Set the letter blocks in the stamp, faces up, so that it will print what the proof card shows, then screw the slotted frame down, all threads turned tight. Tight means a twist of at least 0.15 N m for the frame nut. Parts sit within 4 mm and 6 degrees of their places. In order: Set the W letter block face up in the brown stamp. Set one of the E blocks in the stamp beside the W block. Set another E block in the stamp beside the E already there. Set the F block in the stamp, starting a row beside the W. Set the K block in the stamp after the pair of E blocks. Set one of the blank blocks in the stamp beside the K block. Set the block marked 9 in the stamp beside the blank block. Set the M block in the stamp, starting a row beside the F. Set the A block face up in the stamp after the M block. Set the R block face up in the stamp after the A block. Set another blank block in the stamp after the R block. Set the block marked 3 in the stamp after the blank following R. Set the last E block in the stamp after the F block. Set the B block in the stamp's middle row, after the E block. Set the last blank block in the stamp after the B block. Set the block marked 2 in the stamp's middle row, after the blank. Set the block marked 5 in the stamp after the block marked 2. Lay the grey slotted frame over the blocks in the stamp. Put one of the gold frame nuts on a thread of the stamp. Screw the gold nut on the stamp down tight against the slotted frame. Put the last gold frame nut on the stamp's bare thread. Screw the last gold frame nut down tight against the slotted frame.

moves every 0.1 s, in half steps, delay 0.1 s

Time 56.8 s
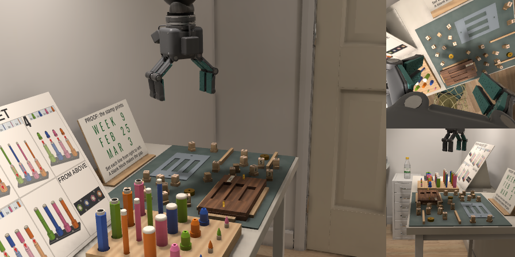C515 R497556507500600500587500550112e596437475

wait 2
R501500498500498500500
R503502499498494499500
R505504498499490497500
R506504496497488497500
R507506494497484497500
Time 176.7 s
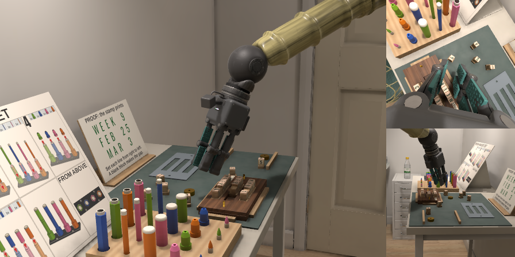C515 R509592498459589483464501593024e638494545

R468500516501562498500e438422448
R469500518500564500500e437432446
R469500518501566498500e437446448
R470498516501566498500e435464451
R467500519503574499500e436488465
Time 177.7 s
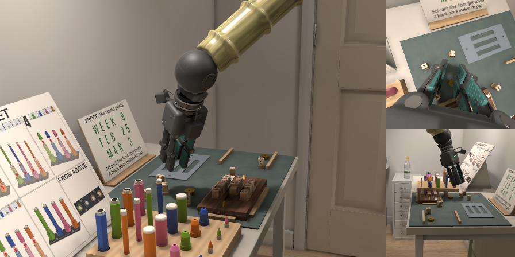C515 R490592509480590537588500547024e600473518

R476512512501570498500e439540474
R483530506500550500500e452544486
R490532505500528500500
R497518503500510500500
R501506498
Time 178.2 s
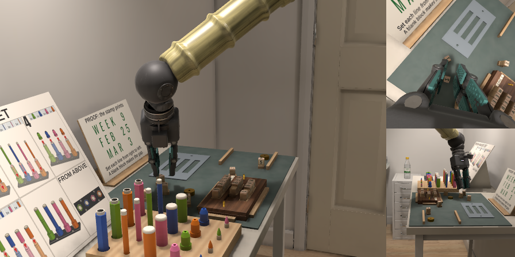C515 R485597511501591542600500499024e585482511

R501502498
hold
hold
hold
R500520500
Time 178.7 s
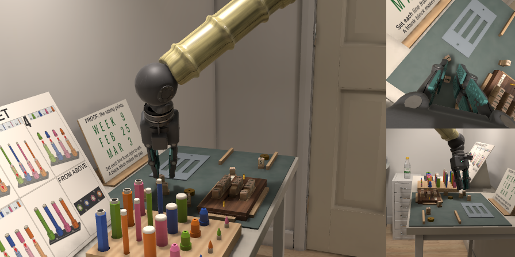C515 R485598511500591542600500499024e584482511

R499540502
R499536502e490522503
R500518500500500500488e496514505
hold
R500500500
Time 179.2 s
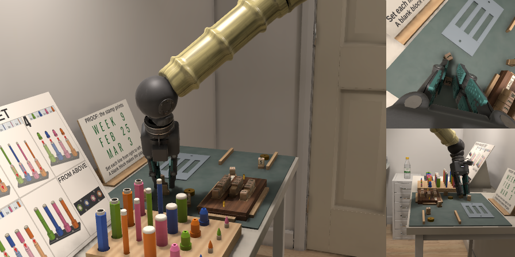C515 R485605511501591542600500500015e582486511

hold
hold
R500498500
R500494500
R500478500
R501460498500498500500
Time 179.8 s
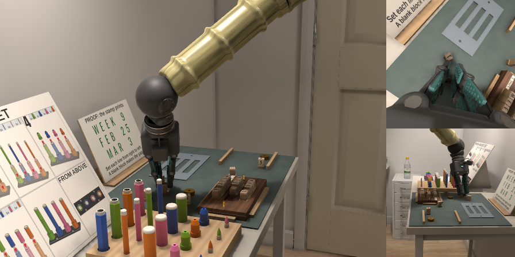C515 R485604511500591542600500500014e582486511

R506446496500484500500e528468506
R512442492500468500500e545460515
R520454488500448500500e558462527
R525472484500428500500e571470538
R530488477500412500500e582482549
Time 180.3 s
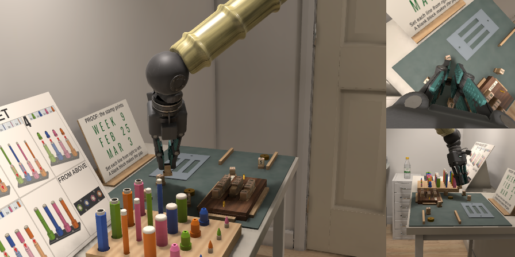C515 R487591510490591541597500523014e592477514

R534498472500404500500e589496558
R537500471497404501500e590508561
R537500471497408501500e587518557
R534500472498416499500e578530554
R533502474498424499500e567534547
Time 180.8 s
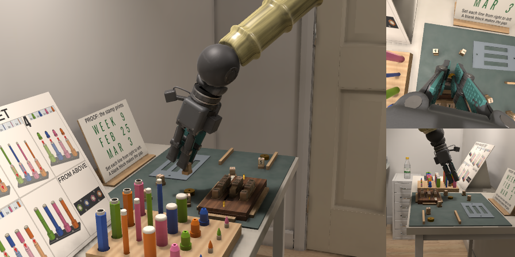C515 R496590503462590519545500589014e615476528

R531502475500428500500e564540546
R533500476500430500500e560552545
R532500478498430499500e556560543
R534502479498430499500e552570544
R536502478498430499500e545574539
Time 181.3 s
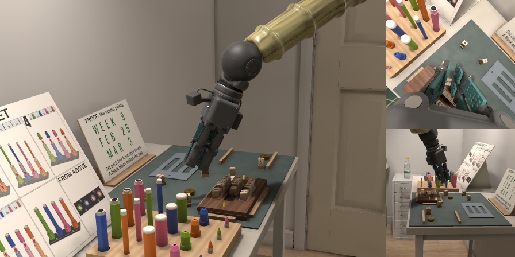C515 R506590496459591491478499597014e631487540

R536502478498428499500e536576533
R538500478498426499500e528576528
R541500477498424499500e519570522
R540506479498428499500e507562516
R530520484500444500500e496552509
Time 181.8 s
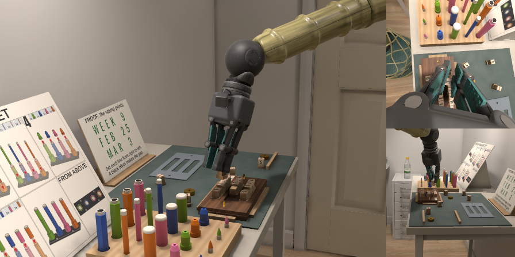C515 R516590490474591467421500561014e641507549

R519526490500464500500e492534503
R508518495e493520502
R503510497501496498500e496508500
Re496498499
hold
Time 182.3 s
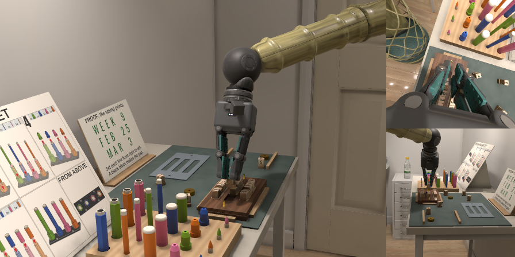C515 R521594488485591461406500535014e640515550

R498500499
hold
hold
hold
R500514500
